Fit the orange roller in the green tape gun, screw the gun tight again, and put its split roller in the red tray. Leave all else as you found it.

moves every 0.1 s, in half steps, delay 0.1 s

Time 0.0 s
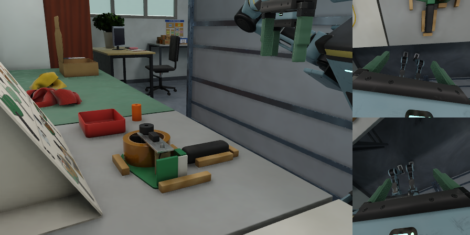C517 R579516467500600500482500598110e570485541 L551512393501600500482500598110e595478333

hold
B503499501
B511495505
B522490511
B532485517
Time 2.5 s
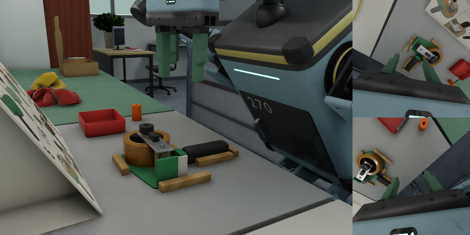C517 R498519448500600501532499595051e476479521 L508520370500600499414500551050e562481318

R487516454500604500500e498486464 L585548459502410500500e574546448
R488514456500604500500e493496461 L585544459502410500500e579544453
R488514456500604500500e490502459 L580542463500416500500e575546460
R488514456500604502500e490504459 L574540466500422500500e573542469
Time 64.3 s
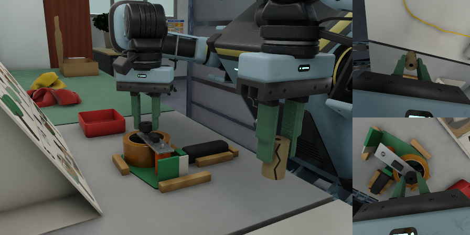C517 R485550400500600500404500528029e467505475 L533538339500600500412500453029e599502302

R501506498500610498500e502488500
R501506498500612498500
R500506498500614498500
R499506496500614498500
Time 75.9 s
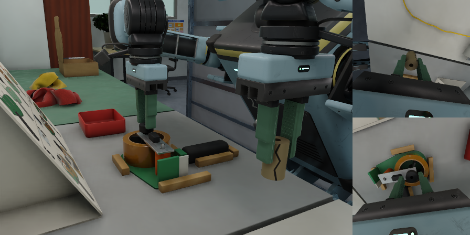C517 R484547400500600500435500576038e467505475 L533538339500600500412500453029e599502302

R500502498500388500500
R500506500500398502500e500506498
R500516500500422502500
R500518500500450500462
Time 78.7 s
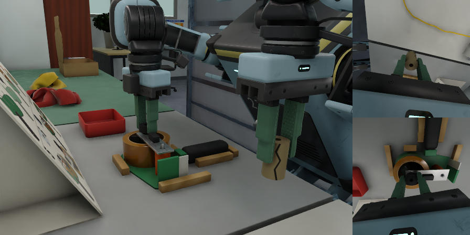C517 R485551400500600501545500411031e470493476 L533538339500600500412500453029e599502302

R500500498500616500500
R500500498500616500500
R500500500500618500500
R500500500500590500500
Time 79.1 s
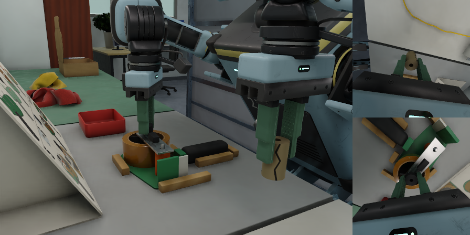C517 R484551400500600500459500409031e472488476 L533538339500600500412500453029e599502302

R500500500500542500500
R500500500500512500500
hold
hold
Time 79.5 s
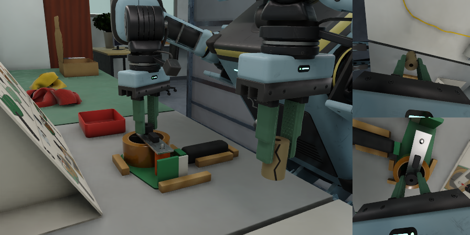C517 R484551400500600500443500418031e472488476 L533538339500600500412500453029e599502302

R500500500500500500510
R500500500500500500507
hold
hold
R500494500500480500500
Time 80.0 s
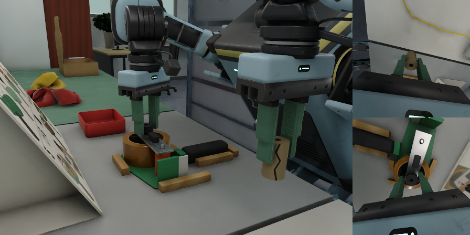C517 R484551400500600500443500418038e472488476 L533538339500600500412500453029e599502302

R500484500500442500500e499502502
R498482500500412500500e497506503
R500490500500396500500e494514501
R500500500498388500500e492520500
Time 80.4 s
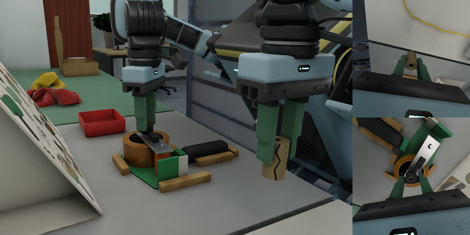C517 R484548400500600500487500401038e471489476 L533538339500600500412500453029e599502302

R500502500498386500500
R500500500500388500500
R500500500500386502500
R500500500500386502500
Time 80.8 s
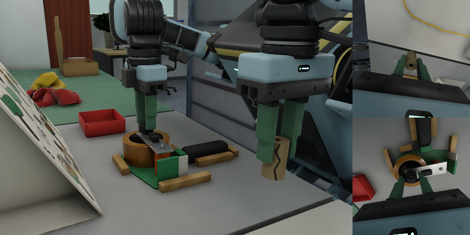C517 R484548400501600500566500425038e470494476 L533538339500600500412500453029e599502302

R500500500498386500500
R500500500500386500500e496514501
R500500500500386502500
R502500500500386500500
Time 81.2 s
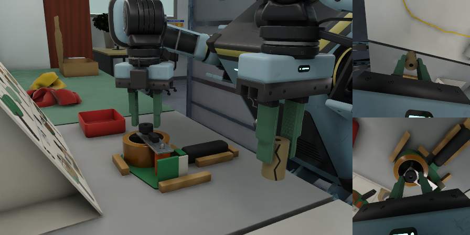C517 R484548400500600500600500491038e469497476 L533538339500600500412500453029e599502302

R500500500500388500500
R498500500500388500500
R500500500500386500500e498512499
R500500500498386500500
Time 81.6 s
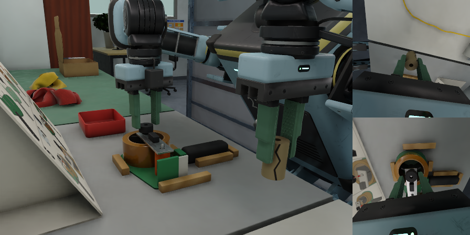C517 R484548400500600501564499577038e468502475 L533538339500600500412500453029e599502302

R500500500498386500500
R500502500500386502500
R500500500500386502500e500506498
R500500500500388502500
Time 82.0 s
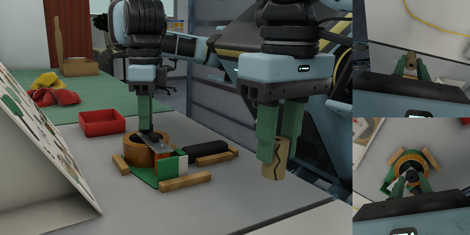C517 R484548400500600500483500599038e467505475 L533538339500600500412500453029e599502302

R500500500500388500500
R502500500500388500500
R500500500500386502500
R500506500500398502500
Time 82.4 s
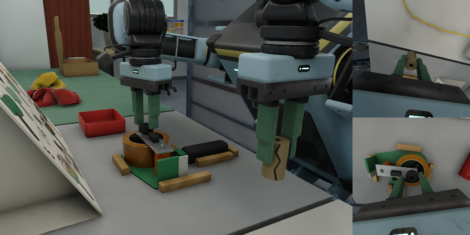C517 R484548400500600500415500552038e467507474 L533538339500600500412500453029e599502302

R500516498500422500500e499508502
R500518500500450500462e499506502
R500510500500478500500
hold
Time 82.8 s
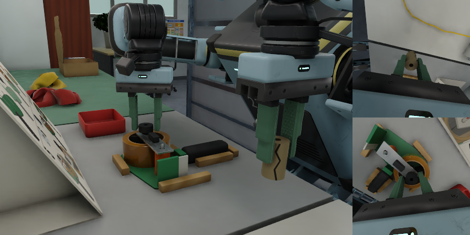C517 R484551400500600500400500504031e467509474 L533538339500600500412500453029e599502302

R500500500
R500500500500526500500
R500500500500574500500
R500500500500606500500
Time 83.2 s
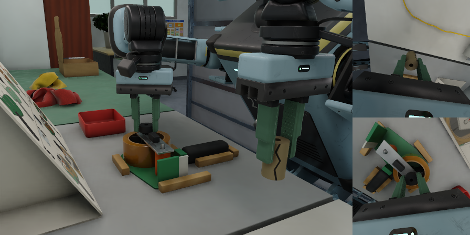C517 R484551400500600500402500519029e467509474 L533538339500600500412500453029e599502302

R500500500500614498500
R500500500500616498500
R502500500500618498500e502486500
R502500500500618498500
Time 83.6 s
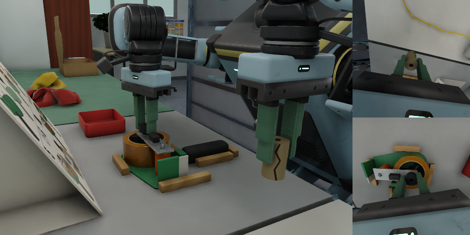C517 R484551400499600500450499587029e467507475 L533538339500600500412500453029e599502302

R502500500500618498500
R501500498500618498500
R501500498500616498500
R501500498498616499500e501482506
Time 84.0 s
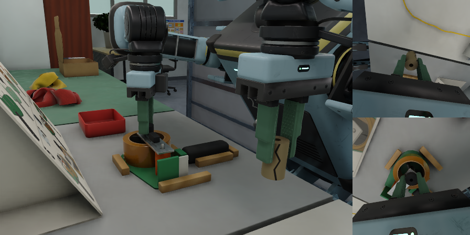C517 R484551400499600501536499593029e467505475 L533538339500600500412500453029e599502302

R501500498498618499500
R501500498498616499500
R501500496498616499500
R501500496498618499500
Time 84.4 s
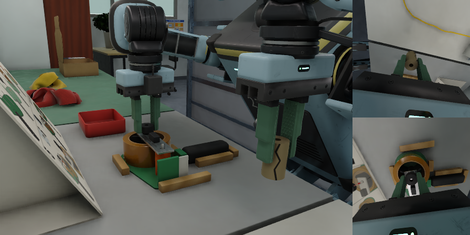C517 R484551400500600501595500532029e468501475 L533538339500600500412500453029e599502302

R501500496498618499500
R499500496498616499500e503480505
R499500496498616499500
R499500496498616500500
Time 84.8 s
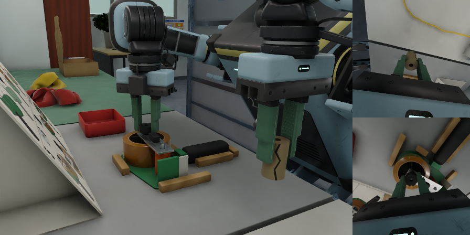C517 R485551400500600501590500457029e468499475 L533538339500600500412500453029e599502302

R499500496498616500500
R500500498498616500500
R500500498498616500500
R500500498498616500500e507474504
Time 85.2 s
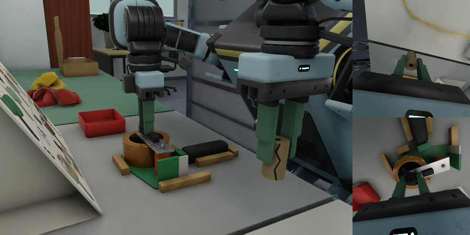C517 R485551400501600501513501401029e470494476 L533538339500600500412500453029e599502302

R500500498500616500500
R500500500500590500500
R500500500500544500500
hold
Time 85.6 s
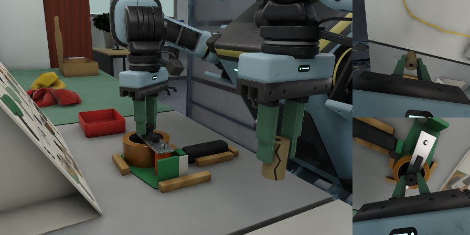C517 R484551400500600500444500417029e471490476 L533538339500600500412500453029e599502302

hold
R500500500500500500510
hold
hold
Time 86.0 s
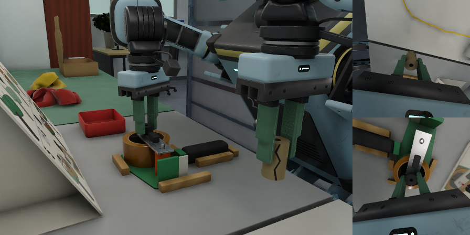C517 R484551400500600500443500418039e471490476 L533538339500600500412500453029e599502302

hold
R500498500500494500500
R500490500500462500500
R500482500498426500500
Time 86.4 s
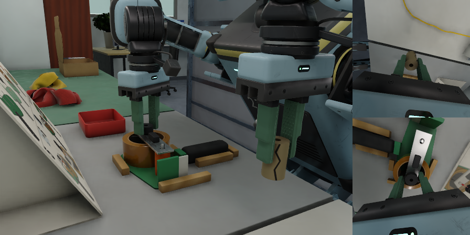C517 R484550400500600500448500415039e471491476 L533538339500600500412500453029e599502302

R500486500499402502500
R500496500500390502500
R500500500500384500500e496514499
R500500500500382500500
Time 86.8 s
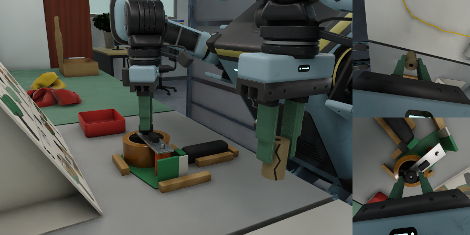C517 R485548400500600500520500402039e470494476 L533538339500600500412500453029e599502302

R500500500499382502500
R500500500500382502500
R500500500500384500500
R500500500500382500500
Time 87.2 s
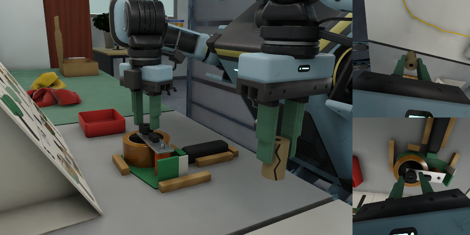C517 R484548400500600500589500454039e468498476 L533538339500600500412500453029e599502302

R500500500500384500500
R500500500500384500500e498512499
R500500500498384500500
R500500500499384502500
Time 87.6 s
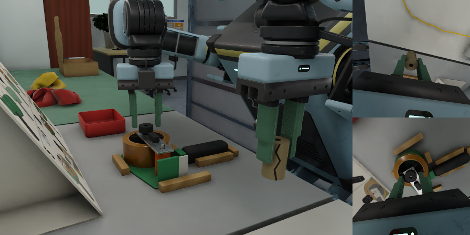C517 R484548400500600500592500539039e468502475 L533538339500600500412500453029e599502302

R500502500500384502500
R500500498500384500500
R498500499500382500500e499510496
R500500500500384502500
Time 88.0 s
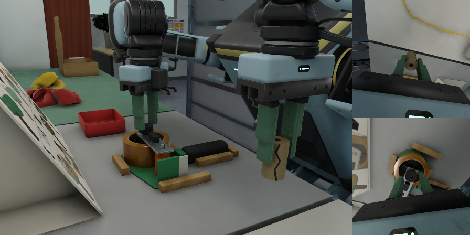C517 R484548400500600500528500596039e467505475 L533538339500600500412500453029e599502302

R500500500500384502500
R500500500500382500500
R500500500500384500500e500508498
R500500500500384502500
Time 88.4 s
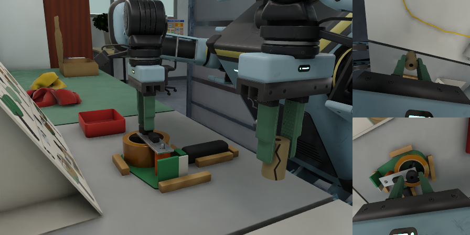C517 R484548400500600500444500583039e467507474 L533538339500600500412500453029e599502302

R500500500500384502500
R500502500500388500500
R500512500500408500500
R500520500500434500461
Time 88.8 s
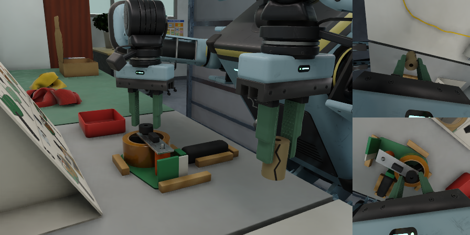C517 R484549400500600500401500513039e467510474 L533538339500600500412500453029e599502302

R500514500500466500500
R500504500500488500500
hold
R500502500500510500500e500490502
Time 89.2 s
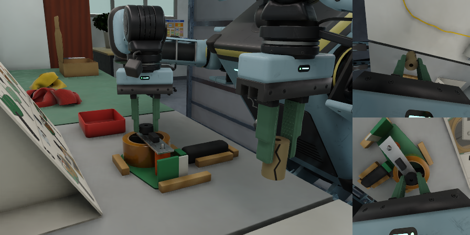C517 R484551400500600500401500490029e467512474 L533538339500600500412500453029e599502302

R500502500500550500500e500488502
R500502500500594500500
R500502500500614500500
R500502502500616498500
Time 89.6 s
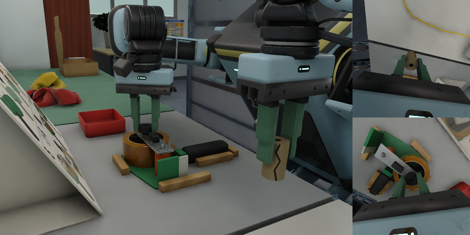C517 R484551400500600500403500526029e467510474 L533538339500600500412500453029e599502302

R502502501500618498500
R502502500500616498500
R502502500500618498500
R502502500500616498500e500490502
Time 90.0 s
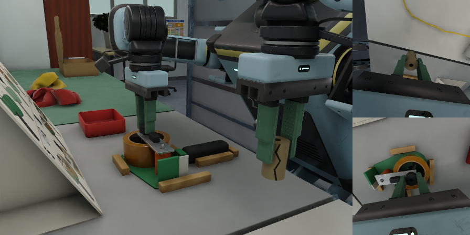C517 R484551400499600500469499595029e467508474 L533538339500600500412500453029e599502302

R501502498500616498500
R501502498500618498500
R501502498498618499500
R501502498498618499500e501486504
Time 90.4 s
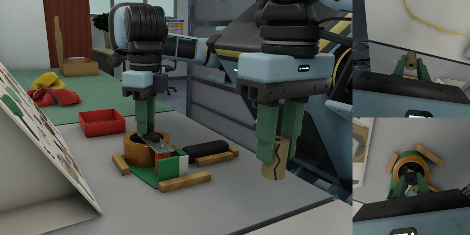C517 R484551400499600501554500584029e467506475 L533538339500600500412500453029e599502302

R501502496498616499500
R501502496498616499500
R501502496498616499500
R501502496498618499500
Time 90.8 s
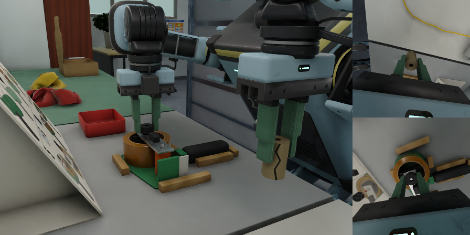C517 R484551400500600501599500512029e468503475 L533538339500600500412500453029e599502302

R499502496498616499500e503482503
R499502494498618499500
R499502494498618500500
R499502496498614500500
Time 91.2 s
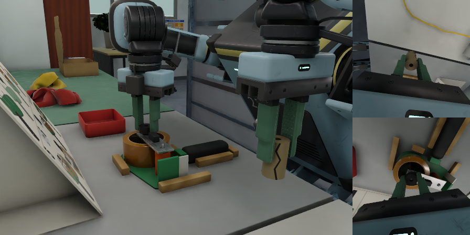C517 R485551400500600501573501431029e468499475 L533538339500600500412500453029e599502302

R499502496498602500500
R499502496498586500500
R497502497498570500500
R500502498498560500500
